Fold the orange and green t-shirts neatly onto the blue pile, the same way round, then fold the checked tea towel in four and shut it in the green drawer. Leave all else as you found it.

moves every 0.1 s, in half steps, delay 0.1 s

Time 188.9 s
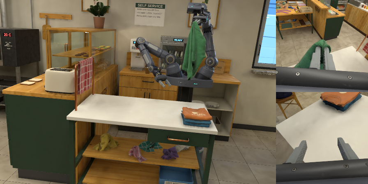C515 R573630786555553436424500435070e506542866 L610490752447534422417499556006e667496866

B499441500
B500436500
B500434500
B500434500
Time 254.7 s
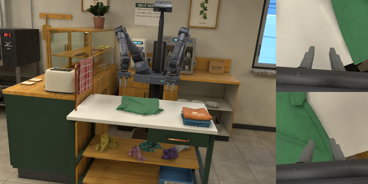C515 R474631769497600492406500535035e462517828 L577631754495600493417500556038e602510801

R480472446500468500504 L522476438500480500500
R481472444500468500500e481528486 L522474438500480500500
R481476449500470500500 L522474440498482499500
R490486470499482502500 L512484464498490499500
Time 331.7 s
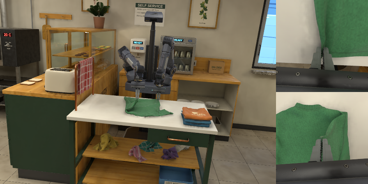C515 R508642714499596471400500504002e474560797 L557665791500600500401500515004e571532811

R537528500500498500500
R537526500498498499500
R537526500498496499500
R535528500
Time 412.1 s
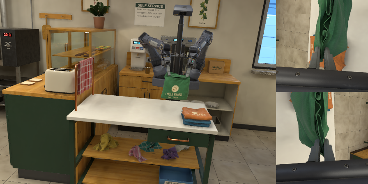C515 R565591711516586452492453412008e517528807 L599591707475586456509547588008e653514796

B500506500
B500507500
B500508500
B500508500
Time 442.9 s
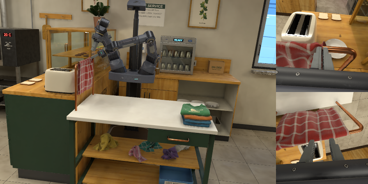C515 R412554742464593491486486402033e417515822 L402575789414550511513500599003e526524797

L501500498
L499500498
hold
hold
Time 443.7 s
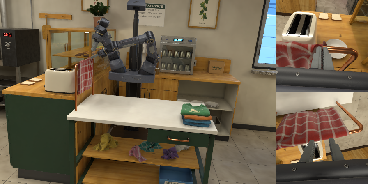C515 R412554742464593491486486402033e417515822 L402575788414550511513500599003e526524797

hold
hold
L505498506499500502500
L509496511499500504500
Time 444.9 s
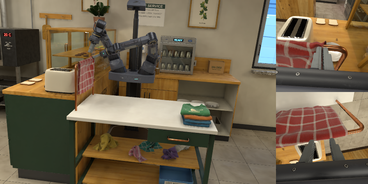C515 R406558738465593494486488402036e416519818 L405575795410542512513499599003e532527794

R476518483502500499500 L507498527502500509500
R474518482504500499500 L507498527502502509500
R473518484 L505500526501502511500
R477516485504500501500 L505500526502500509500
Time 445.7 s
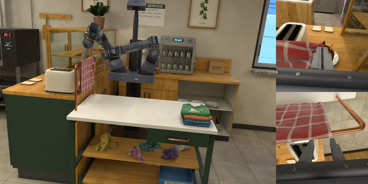C515 R397565731465594499487494401036e418529808 L406575803406531512513500599003e536533789

hold
hold
R505498504 L501498502
hold
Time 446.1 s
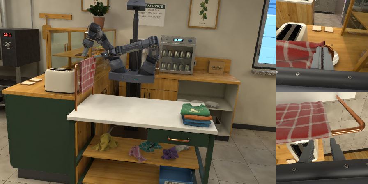C515 R397565731465594498487493401036e419529808 L406575803406531512513500599003e536533789

hold
hold
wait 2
R496512499
R490524493502500499503
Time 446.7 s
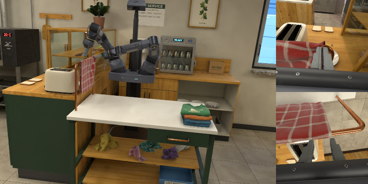C515 R397566731465594498487493401036e418529808 L406575803406531512513500599003e536533789

R486530490504500499500
R488530490506498500500
R493522496
R498512501
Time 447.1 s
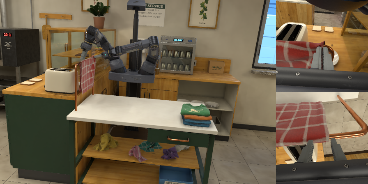C515 R394572728466594502487497401039e420536804 L406575803406531512513500599003e536533789

R499508504
R499508504
R499510504
R499508504
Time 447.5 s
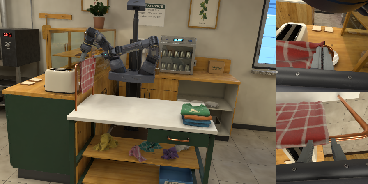C515 R393574729466594502487497401039e419535804 L406575804406531512513500599003e536533789

R499504504
hold
hold
R501504504500500500497
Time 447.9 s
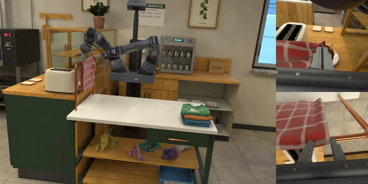C515 R393575729466594501487497401039e418535805 L406575803406531512513500599003e536533789

hold
hold
hold
R499502504499500502495
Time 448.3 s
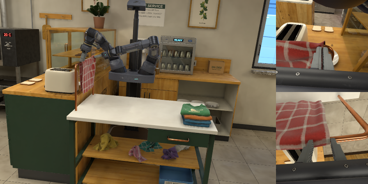C515 R393575729466594502487497401036e418535805 L406575803406531512513500599003e536533789

R499502504499500502493
R498502506500500500497
R500502506498500499497
R500502508
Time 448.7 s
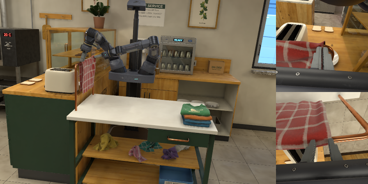C515 R393575729466594502487497401028e417534805 L406575803406531512513500599003e536533789

R500502508500500500493
R500502508
R500504506500500500490
R500502506500500500497
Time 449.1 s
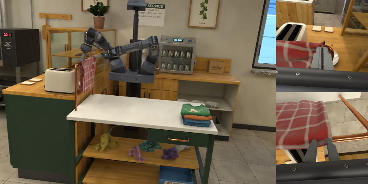C515 R393575730466594502487497401020e416533807 L406575803406531512513500599003e536533789

R500502506500500500494
R500502506
R500502508499500502496
R500502508
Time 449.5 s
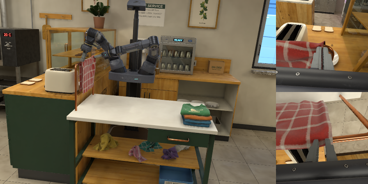C515 R393575731466594502487497401010e415532808 L406575803406531512513500599003e536533789

R500502508500500500497
hold
R500502506500500500497
R500502508
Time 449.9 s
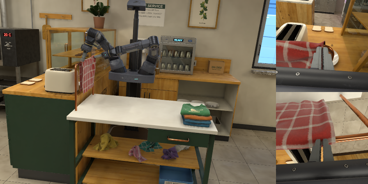C515 R393575732466594502487497401000e414530809 L406575803406531512513500599003e536533789

R500502508
R500502508
R500502508
hold
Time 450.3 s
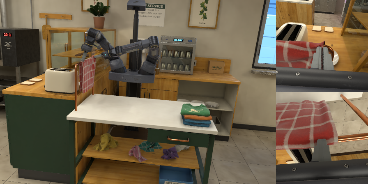C515 R394575733466594501487497401000e414529810 L406575803406531512513500599003e536533789

hold
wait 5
R504488501496500499509
R509474498495500496515
R511464497495500496500
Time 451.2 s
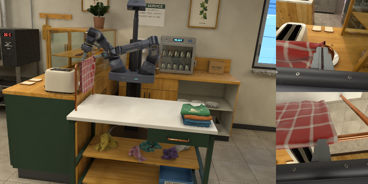C515 R394573733466594500487495401000e413529811 L406575803406531512513500599003e536533789

R511466497495502496517
R507478498493514494500
R504490499490526491508
R500496500491532489500
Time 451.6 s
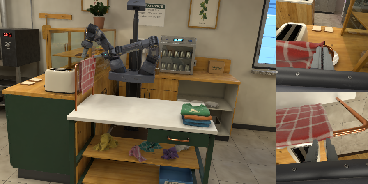C515 R395568732470595498479491403020e415528810 L406575804406531512513500599003e536533789

R498496501490532491500
R500498500490532491500
R499496502490532491504
R501496502490532491500
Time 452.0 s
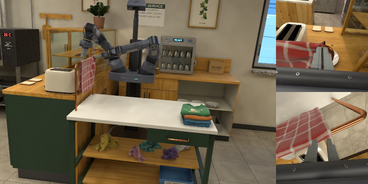C515 R395568731477597497456487411024e415530809 L406575803406531512513500599003e536533789

R499496502488534490500
R500496500489534488500
R500496500491532489505
R500498500490532491500
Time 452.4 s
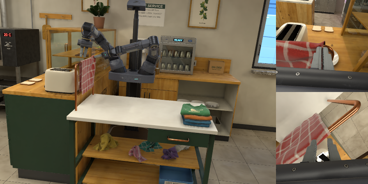C515 R394567731483598494434485427029e414530809 L406575804406531512513500599003e536533789

R499496502490532491500
R501496502490532491500
R501498502490532491504
R499496502491532489500e483502508
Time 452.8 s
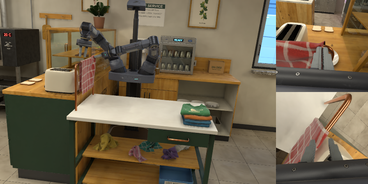C515 R394567730488599490417485447033e412530811 L406575803406531512513500599003e536533789

R499494502491532489500
R500498500490532491500
R500498500490532491505
R500496500490534491500
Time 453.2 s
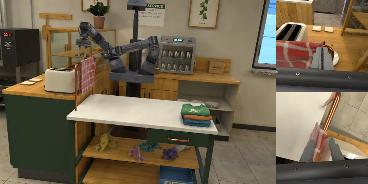C515 R393566730493599485405489470038e408528814 L406575803406531512513500599003e536533789

R500496500488534490500
R502496501489532488500
R499494502491532489504
R499496502490532491500
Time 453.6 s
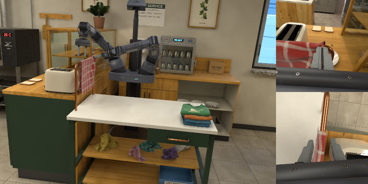C515 R393566730496598479400495495042e405526818 L406575804406531512513500599003e536533789

R500498500490530491500
R502508501493518494500
R502518501
R504522501500500500500
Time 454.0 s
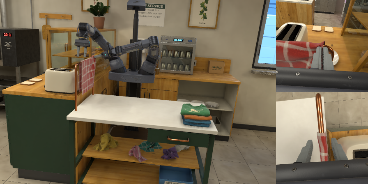C515 R392567729497597474401500513042e403524821 L406575804406531512513500599003e536533789

R503520503
R501512502
hold
hold
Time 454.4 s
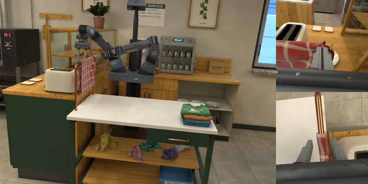C515 R392571729497597474401500513042e402524822 L406575803406531512513500599003e536533789

hold
R504510501
R504522501
R502526501
R504526501e491512495
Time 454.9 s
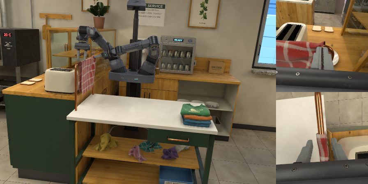C515 R392574729497597474401500513042e401525822 L406575803406531512513500599003e536533789

R504526499e491514495
R502524501
R502512501
hold
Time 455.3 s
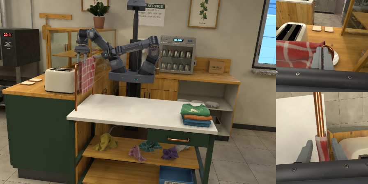C515 R392580728497597474401500513042e400526822 L406575803406531512513500599003e536533789

hold
hold
R503498503500500500497
hold
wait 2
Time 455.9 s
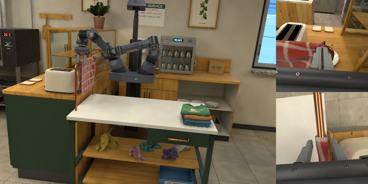C515 R392580728497597474401500513039e399526822 L406575803406531512513500599003e536533789

R501496502500500500497
hold
R503498503499500502497
hold
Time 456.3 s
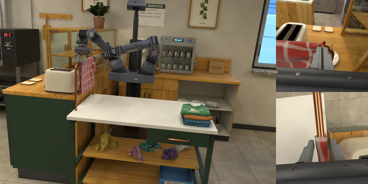C515 R392580728497597475401500513033e399526822 L406575803406531512513500599003e536533789

R503498503500500500497
hold
R502498501500500500497
hold
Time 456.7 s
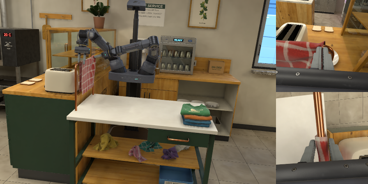C515 R392580728497597475401500513027e400526822 L406575803406531512513500599003e536533789

R503498503500500500497
hold
R501498502500500500497
hold
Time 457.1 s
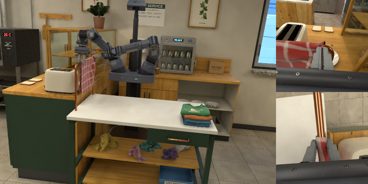C515 R392580728497597475401500513021e400526822 L406575803406531512513500599003e536533789

R503498503500500500497
hold
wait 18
R503494503
R503490503
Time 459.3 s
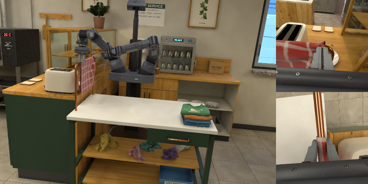C515 R392580728497597475401500513019e400526822 L406575803406531512513500599003e536533789

R503488503
R503488503
R503488505
R503488505
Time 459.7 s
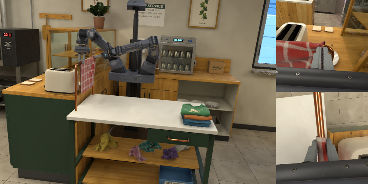C515 R392579729497597475401500513019e400526822 L406575803406531512513500599003e536533789

R503488505
R503488503
hold
R503496503
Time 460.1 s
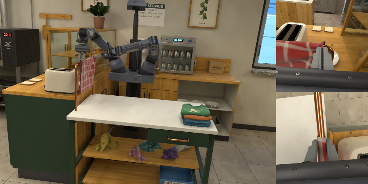C515 R392577729497597475401500513019e400525822 L406575803406531512513500599003e536533789

R503498503500500500497
R503498503500500500509
hold
hold
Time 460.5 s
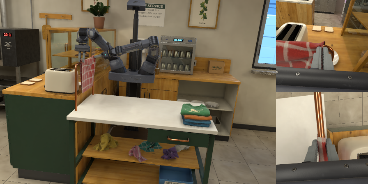C515 R392577729497597475401500513018e400525822 L406575803406531512513500599003e536533789

hold
hold
hold
hold
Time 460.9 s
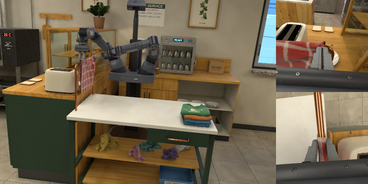C515 R392577729497597475401500513018e400525822 L406575803406531512513500599003e536533789

R503496503
R503494503
R503494503
R503494503
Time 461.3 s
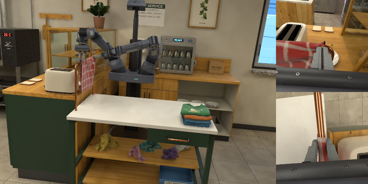C515 R392577729497597475401500513018e400525822 L406575803406531512513500599003e536533789

R503492503
R503492505
R503494505499500502497
R503496503499500502496
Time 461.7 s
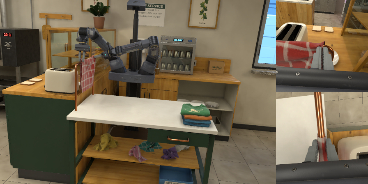C515 R392575729497597475401500513018e400525822 L406575803406531512513500599003e536533789

R503494503500500500509
R501494502
R503494503500500500497
R503496503500500500497
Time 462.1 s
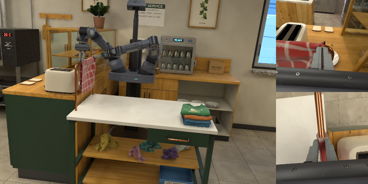C515 R392575730497597475401500513017e401525823 L406575803406531512513500599003e536533789

hold
R501496502
R501496502500500500497
R503496503
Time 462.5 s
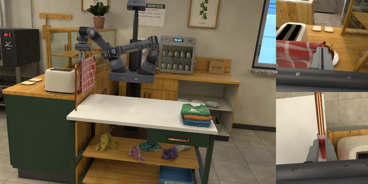C515 R392574730497597475401500513014e401524823 L406575803406531512513500599003e536533789

hold
R503496503500500500496
hold
R503498503500500500497
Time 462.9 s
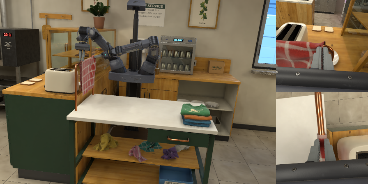C515 R392574730497597475401500513009e401524823 L406575803406531512513500599003e536533789

hold
R501498502498500499497
hold
hold
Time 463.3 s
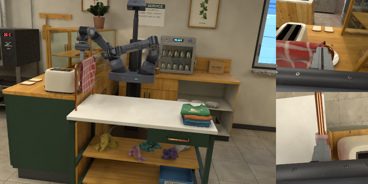C515 R392574730497597474401500513000e401524823 L406575803406531512513500599003e536533789

hold
hold
R503490503500500500510
R503484505500500500520
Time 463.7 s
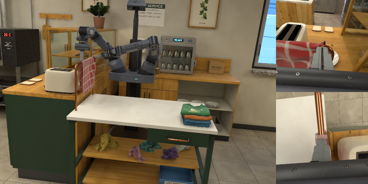C515 R392574730497597474401501513000e400524823 L406575803406531512513500599003e536533789

R505482506
R505482506499500502525
R503480505
R503480505500500500503 L503496503
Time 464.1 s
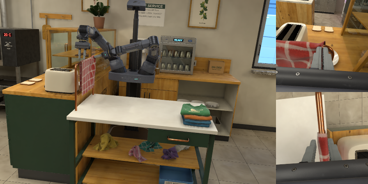C515 R393571730497597474401500513029e401523823 L406575803406531512513500599003e536533789

R504484507 L503486503501500504500
R505488512 L503474503500500508500
R504488514 L504468501502500509500
R504488514500500500505 L504466501502500509500
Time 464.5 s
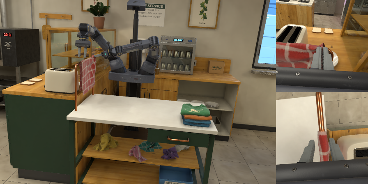C515 R393567732497597474401500513032e402522825 L406572804405528512513500599003e538534788

R504488514 L502466501501500511500
R504488514 L504466501501500511500
R504488514 L503466503501500511500
R504488514 L503468503500500508500
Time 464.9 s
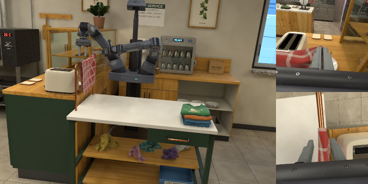C515 R393566734497597474401500513037e401520827 L406566803403522513513500599003e539536787

R502492513 L504468501500500508500
R502496513500500500503 L503466503501500511500
R503496511 L503468503501500511500
R505494512 L503466503501500511500
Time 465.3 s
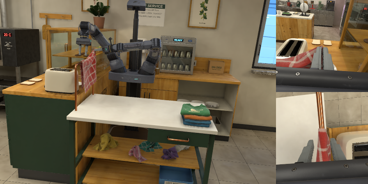C515 R393564736497597474401500513037e401518829 L407559803402515513513500599003e541538786

R505494512 L502466501502500509500
R503494511 L502466501502500509500
R503496511 L503468503501500511500
R505496512 L503470503501500511500
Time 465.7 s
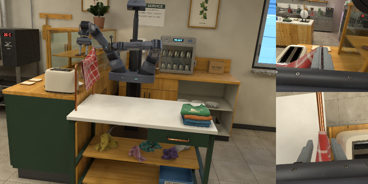C515 R394563738497597474401500513040e401517831 L407552803401508513513500599003e542540785

R504496509 L503480503
hold
hold
hold
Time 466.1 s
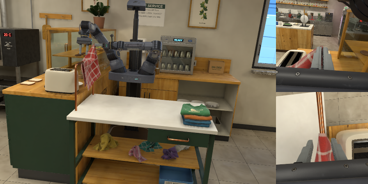C515 R394563740497597474401500513040e401516833 L407548803401504513513500599003e542542784

hold
hold
hold
hold
